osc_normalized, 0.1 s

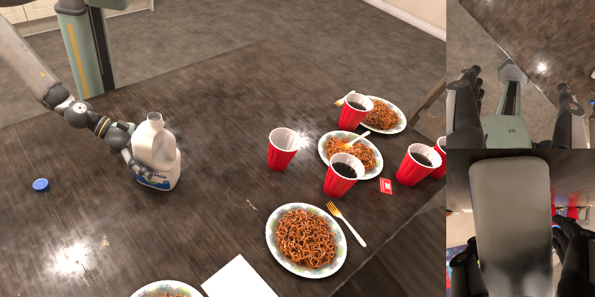R 374 -673 88, 93 -13 -35, 14 99 0, 110, tips 0 -67 145, 23 61 147, 0 61 147, -23 61 147. L 480 -74 422, 0 0 -100, 0 -100 0, 126, tips 0 76 145, 23 -74 147, 0 -74 147, -23 -74 147. Camera 565 -1267 805, -1 68 -73, 99 13 10

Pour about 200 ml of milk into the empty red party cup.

[0.000, 0.000, 0.000, 0.000, 0.000, 0.000, -0.67, 0.000, 0.000, 0.000, 0.000, -0.014, 0.000, 0.000, -0.014, 0.000, 0.000, -0.014, 0.000, 0.000, 0.000, 0.000, 0.000, 0.000, 0.000, -1.00, 0.000, 0.000, 0.000, 0.000, 0.000, 0.000, 0.000, 0.000, 0.000, 0.000, 0.000, 0.000]
